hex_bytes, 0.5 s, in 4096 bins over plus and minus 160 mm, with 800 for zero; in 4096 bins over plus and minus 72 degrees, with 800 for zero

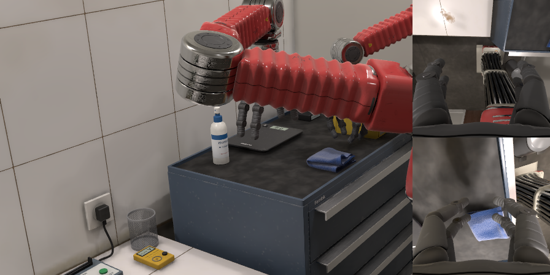R 355 567 1631, 0 100 0, 56 0 -83, 43, tips 18 -29 146, 18 29 146, -18 29 146, -18 -29 147. L 103 395 1254, 0 100 0, 66 0 75, 126, tips 18 74 147, 18 -74 147, -18 -74 147, -18 74 147. Camera 629, -3 32 95, 100 8 0

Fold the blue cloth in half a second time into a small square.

52B89A6B2807808694A9D800800800800800800800800800800800800800800800800800800000800800800800800800800800800800800800
